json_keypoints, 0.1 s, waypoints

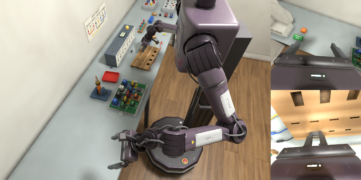R 306 -577 37, 27 -10 -96, 34 94 0, 23. L 397 454 322, 75 2 -66, 4 -100 1, 110. Base. Camera 269 721 1051, 6 -63 -77, -100 -6 -3
{"right": {"points": [273.3, -566.0, 151.4, 298.6, -597.5, 36.4, 313.3, -557.4, 36.6]}, "left": {"points": [307.2, 451.4, 402.0, 399.2, 389.3, 322.7, 394.6, 519.2, 322.1]}, "base": [0.0, 0.0, 0.000]}

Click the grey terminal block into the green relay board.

{"right": {"points": [274.0, -545.6, 192.0, 301.3, -573.0, 77.3, 312.2, -543.3, 77.2]}, "left": {"points": [307.2, 451.2, 402.2, 399.3, 389.0, 323.0, 394.7, 518.9, 322.3]}, "base": [0.0, 0.2, 0.000]}
